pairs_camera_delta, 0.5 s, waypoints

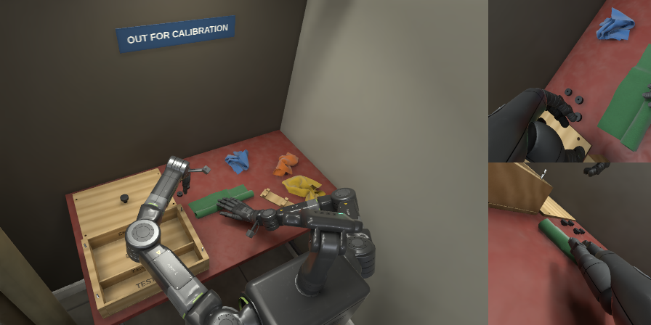R -54 264 1434, -41 50 76, -69 -71 10, 30, tips 56 103 75, 27 144 97, 4 154 102, -17 145 97, -40 123 85. L -243 102 1310, -8 77 63, 8 64 -77, 36, tips 15 -21 124, 24 -73 125, 6 -72 125, -10 -40 66, -21 -39 60. Base. Camera 2026, 9 -71 -69

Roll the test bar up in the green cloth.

R: position x=-1 y=+9 z=+8 grip=+1 thumb thumb_x=+0 thumb_y=+0 thumb_z=-1 index index_x=+0 index_y=-1 index_z=+0 middle middle_x=+0 middle_y=+0 middle_z=+0 ring ring_x=+0 ring_y=+0 ring_z=+0 little little_x=+0 little_y=-1 little_z=+0 | L: position x=+0 y=+0 z=+0 grip=+1 thumb thumb_x=+0 thumb_y=-1 thumb_z=+0 middle middle_x=+0 middle_y=+0 middle_z=+0 ring ring_x=+0 ring_y=+0 ring_z=-1 little little_x=+0 little_y=+0 little_z=+0
